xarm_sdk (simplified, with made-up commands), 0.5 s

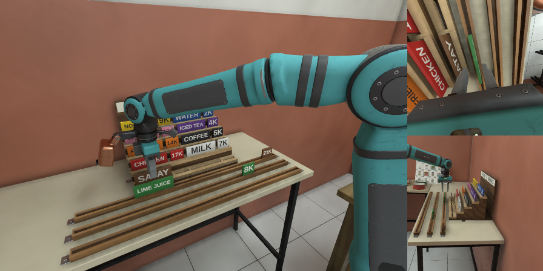R 459 544 84, 1 0 -100, -95 -30 -1, 32. Base. Camera -137 458 463, 91 -15 -40, -17 -99 -2
arm.set_servo_cartesian([458.9, 543.8, 84.0, -179.6, 0.1, -72.6])
arm.set_gripper_position(246)
base.move(0.0, 0.0, 0.0)

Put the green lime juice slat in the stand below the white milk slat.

arm.set_servo_cartesian([457.3, 543.6, 63.6, -180.1, -0.1, -72.9])
base.move(-0.1, -0.2, 0.0)
